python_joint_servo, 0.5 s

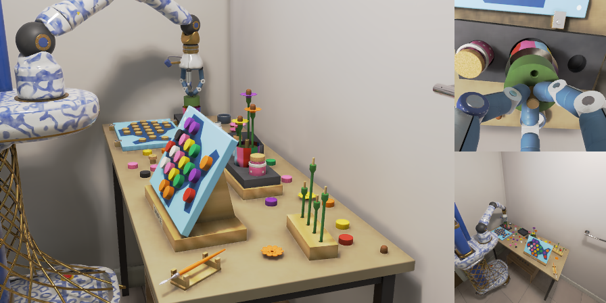R joints -25 55 0 68 1 57 -39, 591 258 136, 0 2 -100, 43 90 1, 6, tips 0 -9 146, 11 6 146, -10 6 146. Torso joints 571. Base. Camera 136 -1714 535, 28 91 -30, 96 -29 -1
arm.servo_j([-0.444, 0.967, 0.003, 1.179, 0.017, 0.992, -0.689])
arm.gripper.move(0.006)
arm.move_thumb(0.000, -0.009, 0.146)
arm.move_index(0.011, 0.006, 0.146)
arm.move_middle(-0.010, 0.006, 0.146)
torso.move(0.571)
base.move(0.000, 0.000, 0.000)

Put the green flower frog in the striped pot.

arm.servo_j([-0.442, 1.019, 0.005, 1.180, 0.015, 0.938, -0.689])
arm.gripper.move(0.002)
arm.move_thumb(0.001, 0.004, 0.139)
arm.move_index(-0.010, -0.004, 0.132)
arm.move_middle(0.010, -0.005, 0.131)
